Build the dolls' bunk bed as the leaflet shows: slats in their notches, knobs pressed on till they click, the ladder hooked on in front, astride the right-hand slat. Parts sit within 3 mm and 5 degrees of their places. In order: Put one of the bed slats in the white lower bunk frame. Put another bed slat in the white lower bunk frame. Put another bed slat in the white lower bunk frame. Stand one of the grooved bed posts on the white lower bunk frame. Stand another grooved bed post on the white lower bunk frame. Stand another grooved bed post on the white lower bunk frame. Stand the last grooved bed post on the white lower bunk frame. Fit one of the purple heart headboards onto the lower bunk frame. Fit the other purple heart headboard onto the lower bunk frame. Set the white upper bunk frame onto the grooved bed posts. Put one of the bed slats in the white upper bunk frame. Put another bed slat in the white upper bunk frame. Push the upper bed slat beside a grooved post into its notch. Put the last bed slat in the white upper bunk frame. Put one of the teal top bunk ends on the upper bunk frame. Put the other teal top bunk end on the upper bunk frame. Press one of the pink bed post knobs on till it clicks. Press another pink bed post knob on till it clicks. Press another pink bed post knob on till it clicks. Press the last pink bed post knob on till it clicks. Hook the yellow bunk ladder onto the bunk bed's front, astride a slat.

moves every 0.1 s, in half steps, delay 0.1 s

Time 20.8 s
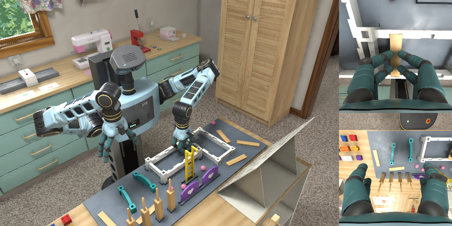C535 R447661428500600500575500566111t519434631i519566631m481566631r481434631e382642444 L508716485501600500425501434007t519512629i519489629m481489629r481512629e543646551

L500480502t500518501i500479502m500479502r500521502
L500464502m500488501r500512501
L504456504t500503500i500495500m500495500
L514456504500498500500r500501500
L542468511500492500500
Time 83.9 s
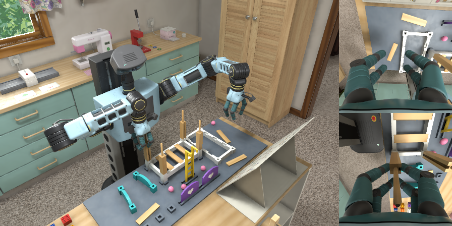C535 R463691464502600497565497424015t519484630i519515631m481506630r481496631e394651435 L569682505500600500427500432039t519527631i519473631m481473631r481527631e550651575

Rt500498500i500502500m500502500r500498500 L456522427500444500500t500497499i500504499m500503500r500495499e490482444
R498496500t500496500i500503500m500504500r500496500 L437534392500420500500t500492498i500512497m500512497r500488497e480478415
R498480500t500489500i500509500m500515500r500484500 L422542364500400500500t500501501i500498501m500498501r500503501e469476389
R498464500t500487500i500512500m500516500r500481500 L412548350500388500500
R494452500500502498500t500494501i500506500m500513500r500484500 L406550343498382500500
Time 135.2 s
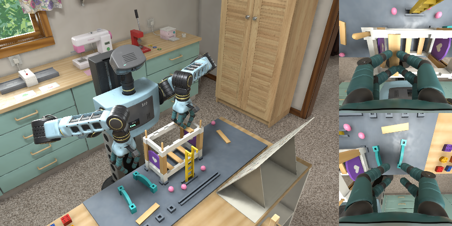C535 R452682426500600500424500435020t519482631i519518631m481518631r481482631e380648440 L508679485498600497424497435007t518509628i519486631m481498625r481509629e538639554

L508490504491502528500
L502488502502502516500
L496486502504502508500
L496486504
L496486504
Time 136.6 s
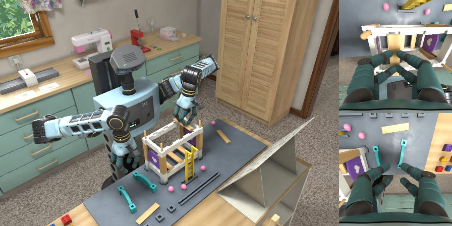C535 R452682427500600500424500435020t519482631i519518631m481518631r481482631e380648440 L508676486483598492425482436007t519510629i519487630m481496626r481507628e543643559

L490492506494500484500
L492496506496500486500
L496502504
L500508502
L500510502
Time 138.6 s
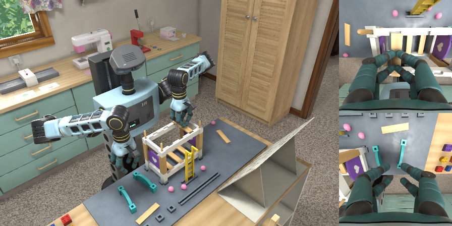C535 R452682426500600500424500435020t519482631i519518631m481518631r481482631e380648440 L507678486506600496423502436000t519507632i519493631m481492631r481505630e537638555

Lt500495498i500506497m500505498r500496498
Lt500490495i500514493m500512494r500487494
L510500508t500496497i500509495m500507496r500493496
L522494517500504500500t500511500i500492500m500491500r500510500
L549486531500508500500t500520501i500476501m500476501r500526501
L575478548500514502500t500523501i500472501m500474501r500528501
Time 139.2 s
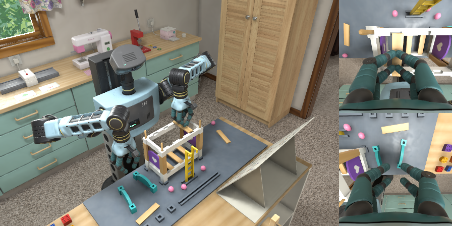C535 R452682426500600500424500435020t519482631i519518631m481518631r481482631e380648440 L508678486505600496423501436000t519508631i519493631m481492630r481506630e538638556

L598482563502518502500t500518500i500480500m500481500r500520500
L612492573502520502500t500510499i500490499e542538579
L620518577504520502500e542548583
L624542579504520502500e542558587
L624574579504522502500e540572587
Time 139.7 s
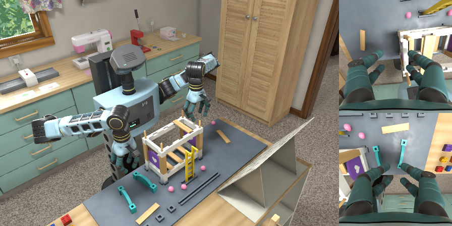C535 R452682427500600500424500435020t519482631i519518631m481518631r481482631e380648440 L526675497503600496416500445050t519533631i519467631m481467631r481533631e546645569

L624598577504522502500
L622616577506522502500
L620622577506522500500
L606622569504518500500
L584618556504514500500
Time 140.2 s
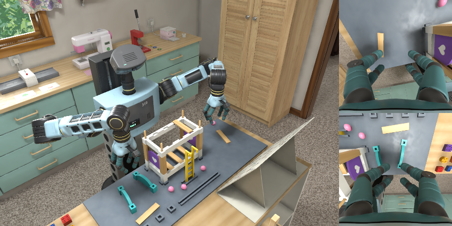C535 R452682427500600500424500435020t519482631i519518631m481518631r481482631e380648440 L551694512500600498409499458051t519533631i519466631m481466631r481534631e553660587

L555600538502510498500
L529576521502506498500
L512548510
L504524504
hold
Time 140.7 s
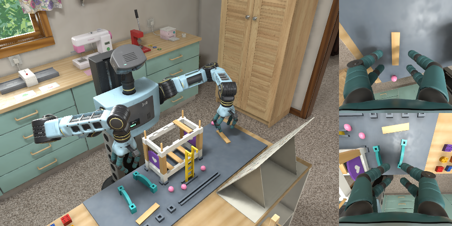C535 R452682427500600500424500435020t519482631i519518631m481518631r481482631e380648440 L562712519500600500407500464051t519533631i519466631m481466631r481534631e553670595

hold
hold
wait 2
L498516500t500495500i500505500m500505500r500495500
L496532500
L496550500t500495500i500505500m500505500r500495500e500506504
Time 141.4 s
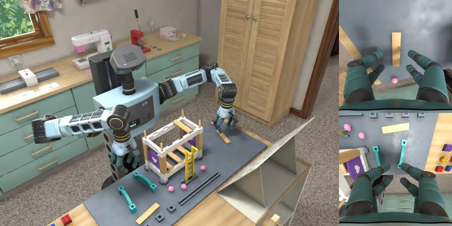C535 R452682427500600500424500435020t519482631i519518631m481518631r481482631e380648440 L563714520500600500406500465049t519532631i519467631m481467631r481533631e553671595

L496558502t500495500i500505500m500505500r500495500
L496554502t500495500i500506500m500505500r500495500
L498544502t500495500i500506500m500505500r500495500
L498528502t500495500i500506500m500505500r500495500
Lt500495500i500506500m500505500r500495500
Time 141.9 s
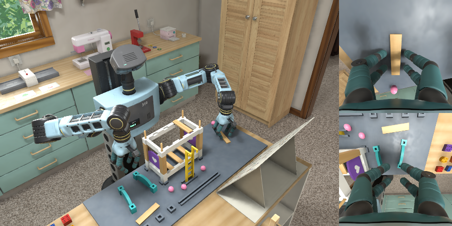C535 R452682427500600500424500435020t519482631i519518631m481518631r481482631e380648440 L562724520500600500407500464032t519524631i519475631m481474631r481525631e553673596

Lt500495500i500506500m500505500r500495500
Lt500495500i500506500m500505500r500495500
Lt500495500i500506500m500505500r500495500
Lt500501500i500501500m500505500r500495500
Lt500496499i500507498m500505499r500495499
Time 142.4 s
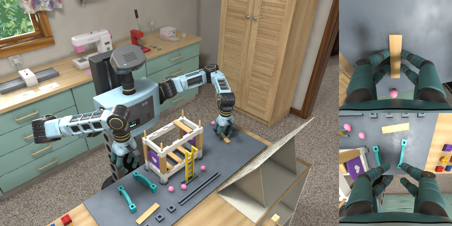C535 R452682427500600500424500435020t519482631i519518631m481518631r481482631e380648440 L562726520500600500407500465020t519518632i519481632m481481632r481519631e553673596

Lt500489496i500517493m500514494r500486494
Lt500483493i500526488m500523489r500477489
Lt500482492i500527486m500525487r500475487
Lt500485494i500524489m500522490r500478490
Lt500491496i500517492m500515493r500485493
Lt500490496i500518492m500516493r500483493
Lt500489496i500519491m500517492r500482492
Lt500488495i500521490m500519491r500481491
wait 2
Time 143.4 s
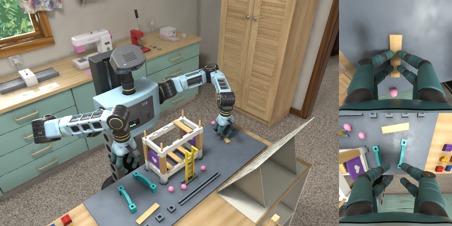C535 R452682427500600500424500435020t519482631i519518631m481518631r481482631e380648440 L562725520500600500406500465006t519511629i519489630m481489629r481511629e553673596

L500492500
L498474500
L496438500500498500500
L490402496
L472378485500494502500
L451366471500492506500e499444458
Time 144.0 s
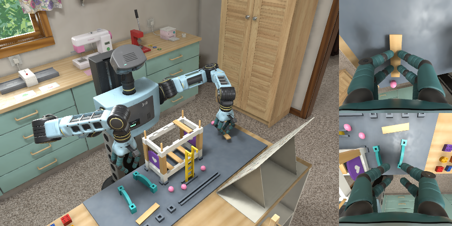C535 R452682427500600500424500435020t519482631i519518631m481518631r481482631e380648440 L562715519500600499407500464006t519511629i519489630m481489629r481512629e553671595

L425360454500486510500e498432442
L406356441498484512500e492422430
L394356435498482514500e486420422
L388356433496480514500e476418417
L386358431496480514500e468418413
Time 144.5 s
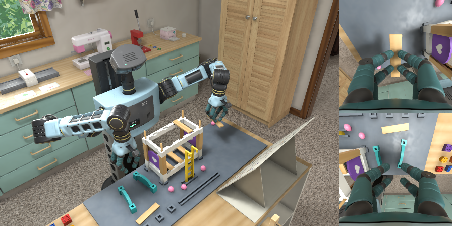C535 R452682427500600500424499435020t519482631i519518631m481518631r481482631e380648440 L546688509494600498411494455006t519511629i519489630m481489629r481512629e552659585

L386362431496480514500e458420413
L386376431496480514500e454426415
L386398433494480514500e452438423
L388438433494480514500e458454433
L392480435494480514500e468472445
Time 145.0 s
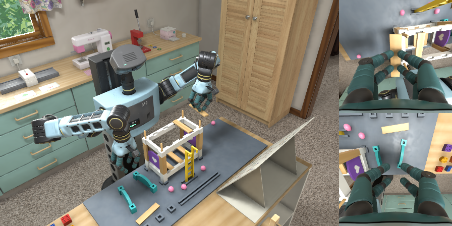C535 R452682427500600500424500435020t519482631i519518631m481518631r481482631e380648440 L524663495486599494419485444006t519511629i519489630m481489629r481512629e545643568

L408534443494484512500e487492462
L429572456494488510500e505510478
L455586475496492508500
L476576487
L490552498
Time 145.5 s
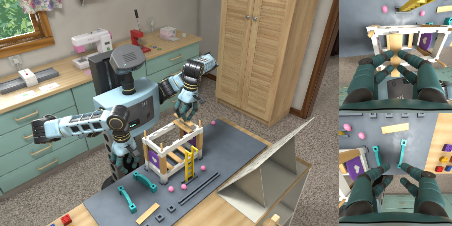C535 R452682426500600500424500435020t519482631i519518631m481518631r481482631e380648440 L509671486481598490425479437007t519511629i519489630m481489629r481512629e542641561

hold
hold
hold
hold
hold
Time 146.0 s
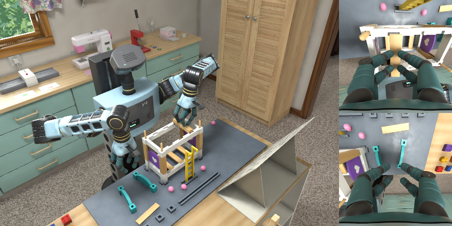C535 R452682427500600500424500435020t519482631i519518631m481518631r481482631e380648440 L508676485480597489426477437007t519511629i519489630m481489629r481512629e544643561

hold
hold
L500500502
L500504502502500498500
L500508502502500496500
L500510502
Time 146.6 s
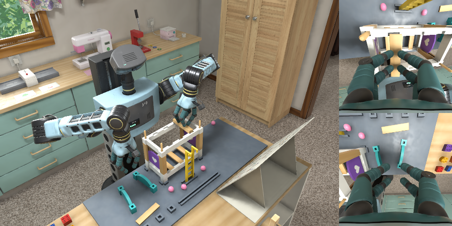C535 R452682427500600500424500435020t519482631i519518631m481518631r481482631e380648440 L508677485480597489426478437007t519511629i519489630m481489630r481512629e544643561

L502512500502500498500
L504512498
L500500502500500500500
hold
hold
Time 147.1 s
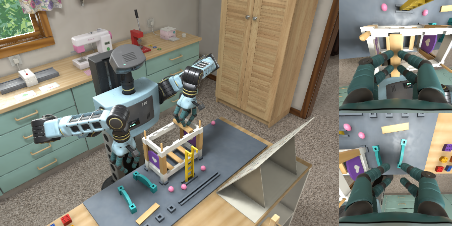C535 R452682427500600500424500435020t519482631i519518631m481518631r481482631e380648440 L508677485481598490426479436007t519512629i519489630m481489629r481512629e543643560

hold
hold
L500500502
hold
L500498502
L500496504
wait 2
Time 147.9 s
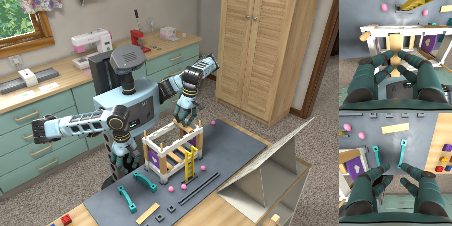C535 R452682427500600500424500435020t519482631i519518631m481518631r481482631e380648440 L508677485481598490426479436007t519512629i519489630m481489629r481512629e543643561

hold
hold
hold
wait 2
L498500502
L498504502500500498500
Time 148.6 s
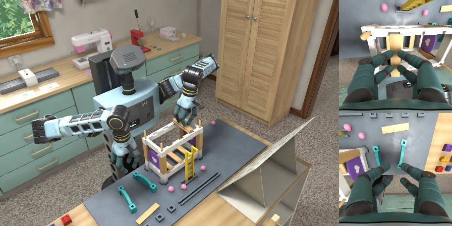C535 R452682427500600500424500435020t519482631i519518631m481518631r481482631e380648440 L508676485481598490426479436007t519512629i519489630m481489629r481512629e543643561

L500508502
L500510500
L502510500
L504512496
L504512496498500496500
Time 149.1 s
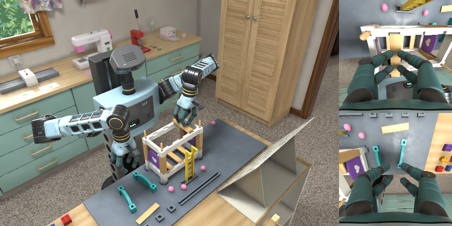C535 R452682427500600500424500435020t519482631i519518631m481518631r481482631e380648440 L508677485482598490426479436007t519512629i519489630m481489629r481512629e543643561

L500500502500500500500
hold
L500500502
hold
hold
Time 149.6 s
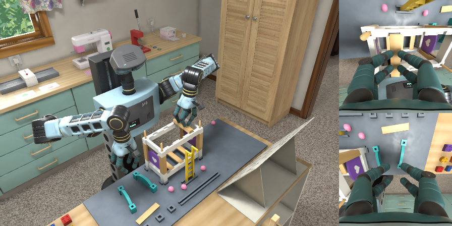C535 R452682426500600500424500435020t519482631i519518631m481518631r481482631e380648440 L508677485482598490426479436007t519512629i519489630m481489630r481512629e543643561

hold
L500498502
L498494502
hold
hold
L500498504
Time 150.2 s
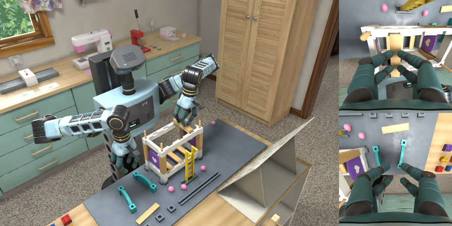C535 R452682426500600500424500435020t519482631i519518631m481518631r481482631e380648440 L508676485482598490426479436007t519512629i519489630m481489630r481512629e543643560

hold
hold
hold
hold
L498502502
L500506504500500498500
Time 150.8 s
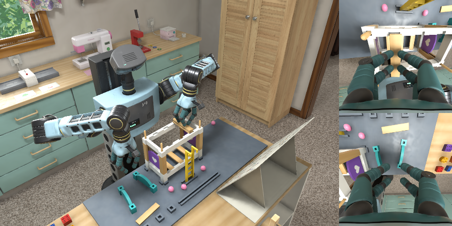C535 R452682427500600500424500435020t519482631i519518631m481518631r481482631e380648440 L508676485482598490426479436007t519512629i519489630m481489630r481512629e543643561

L500510504
L502510502
L502510500
L504512498
L504514496498498498500
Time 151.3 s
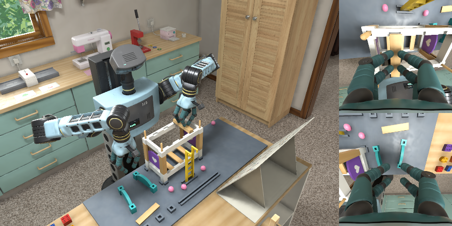C535 R452682427500600500424500435020t519482631i519518631m481518631r481482631e380648440 L508677486482598489425480436007t519512629i519489630m481489629r481512629e544643561

L500500502500500500500
L500500502
hold
hold
hold
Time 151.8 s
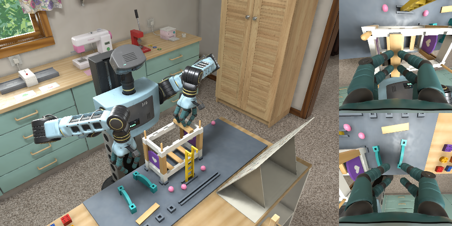C535 R452682426500600500424500435020t519482631i519518631m481518631r481482631e380648440 L509677485482598489426480436007t519512629i519489630m481489629r481512629e544643561

hold
L498498502
L498494502
hold
hold
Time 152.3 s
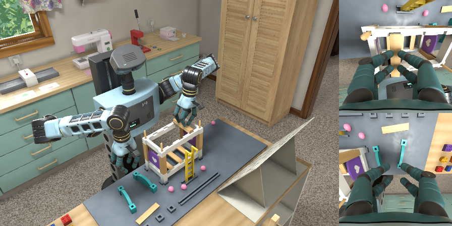C535 R452682426500600500424500435020t519482631i519518631m481518631r481482631e380648440 L508676485482598489426480436007t519512629i519489630m481489629r481512629e544643561

L500498504
hold
hold
hold
hold
L498486502
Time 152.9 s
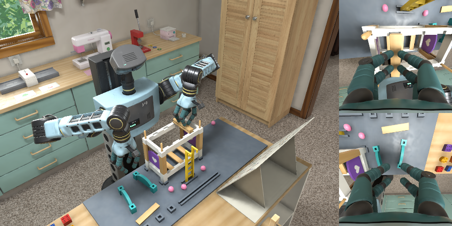C535 R452682427500600500424500435020t519482631i519518631m481518631r481482631e380648440 L508676486482598489426480436007t519512629i519489630m481489629r481512629e544643561

L494474498
L475472481
L453480463
L437494450500500498500
L433506448
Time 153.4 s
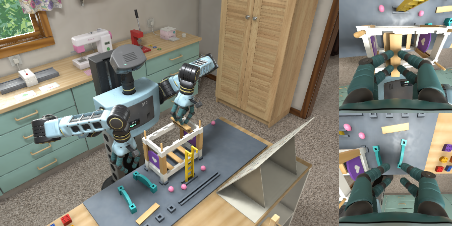C535 R452682427500600500424500435020t519482631i519518631m481518631r481482631e380648440 L504672482483598490425480436007t519512629i519489630m481489629r481512629e541641557

L451518463e475490459
L471524479
L488520494
hold
hold
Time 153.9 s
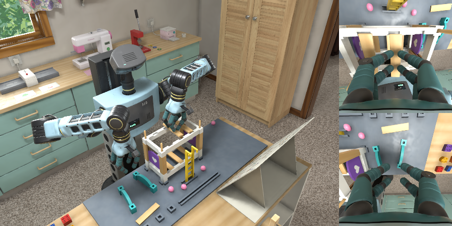C535 R452682426500600500424500435020t519482631i519518631m481518631r481482631e380647440 L497676476483598490425481436007t519512629i519489630m481489629r481512629e536639549

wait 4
L502502502
L502506502500500502500
L502510500
L502512500
L502510500500500502500
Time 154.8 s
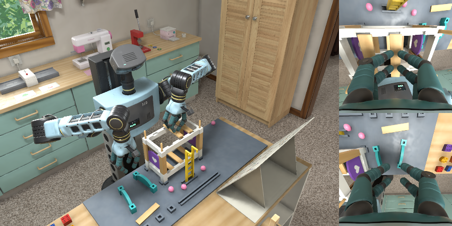C535 R452682426500600500424500435020t519482631i519518631m481518631r481482631e380647440 L497677476483598490425480436007t519512629i519489630m481489629r481512629e537640550

L504506498
L504504498496498498500
L500506500492498494500
L498506504490498492500
L498504508
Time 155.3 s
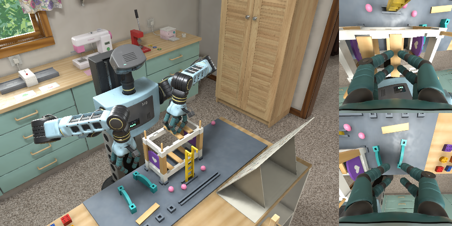C535 R452682426500600500424500435020t519482631i519518631m481518631r481482631e380647440 L497678475483598488426480436007t519512629i519489630m481489629r481512629e538641550

L500502506500498492500
L498502504510498486500
L496504500519500479500
L492506496523500475500
L492508496521500475500
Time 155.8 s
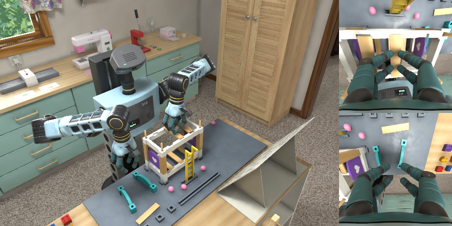C535 R452682427500600500424500435020t519482631i519518631m481518631r481482631e380647440 L497679475491599490425486435007t519512629i519489630m481489629r481512629e536639549

L494506498514500482500
L496504502508500488500
L498502502
hold
hold
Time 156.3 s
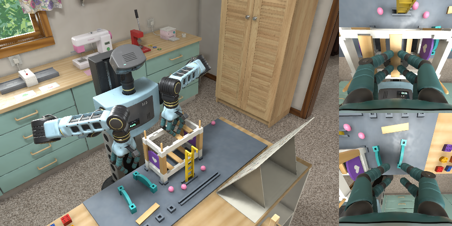C535 R452682426500600500424500435020t519482631i519518631m481518631r481482631e380647440 L496681475503600500424502435007t519512629i519489630m481489629r481512629e529637542

hold
Lt500490496i500518491m500516492r500484492
L500498502t500503499i500503497m500502498r500498498
Lt500517501i500484500m500484501r500515501
L500496502t500522502i500478501m500478502r500522502
L500488504i500478502m500479502r500521502
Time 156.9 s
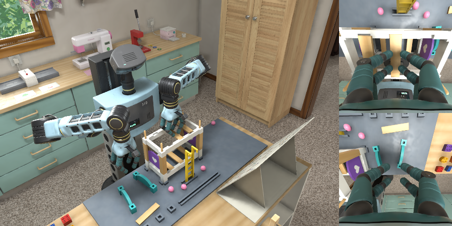C535 R452682426500600500424500435020t519482631i519518631m481518631r481482631e380648440 L496681475503600500424503435022t519521630i519483630m481482630r481518630e529637542

L502474504i500488501m500488501r500512501
L504448506t500502500m500495500
L510428512r500501500e484482510
L527420529500502502500e495482526
L547426547500504504500e513488542
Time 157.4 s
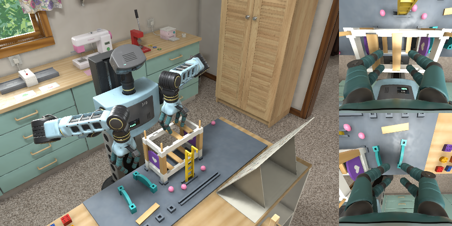C535 R452682426500600500424500435020t519482631i519518631m481518631r481482631e380647440 L497672475503600500424502435051t519533631i519467631m481466631r481533631e528635543

L556450556
L556476556500504504500
L539500539
L521510523
L508512510
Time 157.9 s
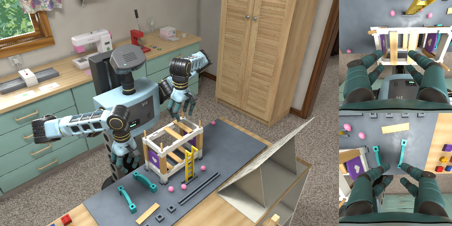C535 R452682427500600500424500435020t519482631i519518631m481518631r481482631e380648440 L507665484500600499423500436051t519533631i519467631m481466631r481533631e532634552

hold
hold
hold
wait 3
L500516502t500495500i500505500m500505500r500495500
L500534502
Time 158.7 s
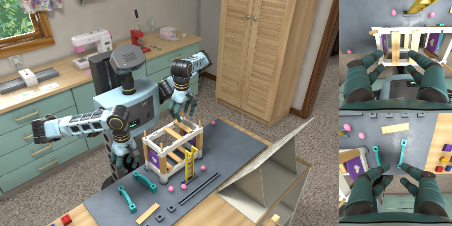C535 R452682426500600500424500435020t519482631i519518631m481518631r481482631e380648440 L507667485500600500423500437051t519533631i519467631m481466631r481533631e534635553

L502552502500500502500t500495500i500505500m500505500r500495500
L500560502t500495500i500505500m500505500r500495500
L500558502t500495500i500505500m500505500r500495500
L500546502t500495500i500506500m500505500r500495500
L500530502t500495500i500506500m500505500r500495500e506504504
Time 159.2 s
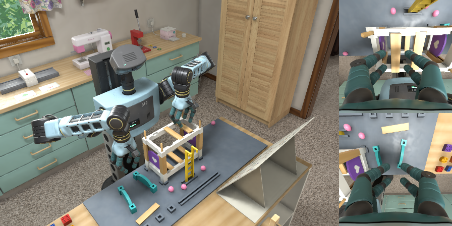C535 R452682426500600500424500435020t519482631i519518631m481518631r481482631e380648440 L507676485500600500423500437036t519525631i519473631m481473631r481526631e537638553

Lt500495500i500506500m500505500r500495500e502500504
Lt500495500i500506500m500505500r500495500
Lt500495500i500506500m500505500r500495500
Lt500495500i500506500m500505500r500495500
Lt500500499i500501500m500505500r500495500
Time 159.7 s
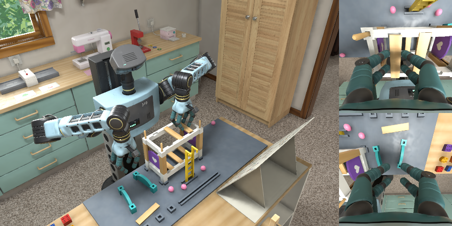C535 R452682427500600500424500435020t519482631i519518631m481518631r481482631e380648440 L507680485500600500423500437021t519518631i519481632m481480631r481519631e538639554

Lt500496499i500506498m500505499r500495499
Lt500489496i500517493m500514494r500486494
Lt500483493i500525488m500523489r500477489
Lr500477489
Lt500491496i500511495m500521490r500483492
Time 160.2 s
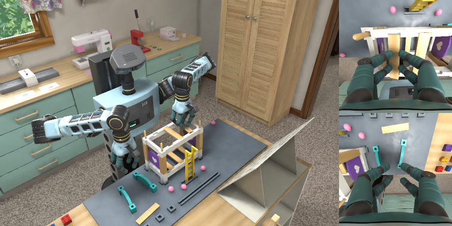C535 R452682426500600500424500435020t519482631i519518631m481518631r481482631e380648440 L507679485500600500423499437001t519511629i519494627m481485630r481512629e538639554

Li500508496m500523488r500483492
Li500509495m500525487r500482491
Lt500491496
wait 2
L500486504
L502472504498498502500
L504466504494490514500m500524488r500483492
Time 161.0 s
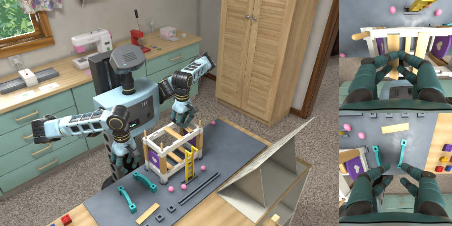C535 R452682426500600500424500435020t519482631i519518631m481518631r481482631e380648440 L507679485500600500423500437000t519509628i519498625m481485630r481511629e537638554

L506472506489480524500t500491496r500484493
L510490508487474532500r500485493
L510504508485472534500m500525487
L508512506489480526500
L504512504494488516500
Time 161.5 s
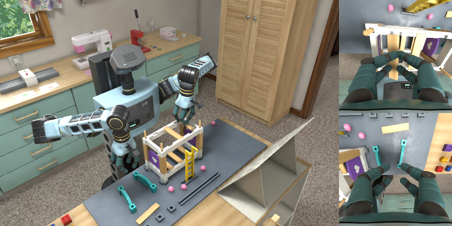C535 R452682427500600500424500435020t519482631i519518631m481518631r481482631e380648440 L508675485486599493432485429000t519509628i519498625m481484631r481510628e541641559

Lm500526486
Li500509496
hold
hold
hold
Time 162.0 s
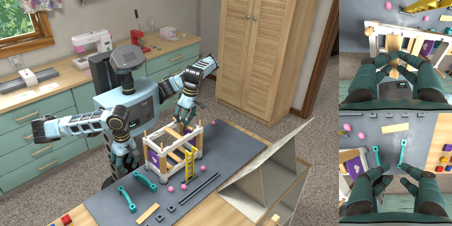C535 R452682426500600500424500435020t519482631i519518631m481518631r481482631e380648440 L508676485480597488437478426000t519510628i519499625m481484631r481511629e544643562

hold
hold
L500500502502502498500
L500496502506504492500
L496494500510508484500
L492496496517512476500r500485493
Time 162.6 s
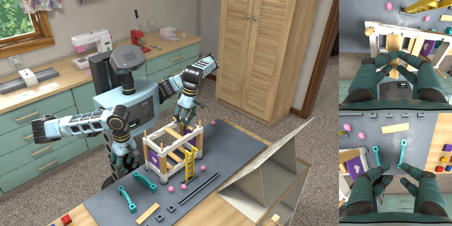C535 R452682427500600500424500435020t519482631i519518631m481518631r481482631e380648440 L508676485482598490435480426000t519510628i519499625m481484631r481511629e543643561

L490498494519516471500
L488502494521518469500m500526485
L490504496521520469500e455474453
L490506496519518471500
L494504498513512478500m500526486
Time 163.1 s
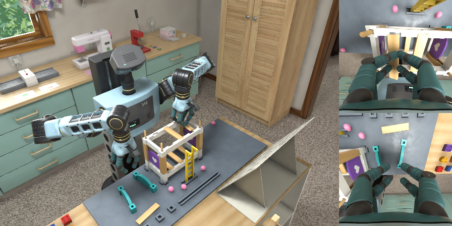C535 R452682426500600500424500435020t519482631i519518631m481518631r481482631e380648440 L507676484501600504426503433000t519509628i519498625m481484631r481511629e536638552

hold
Lr500486494
L500500504500502498500m500526485
hold
hold
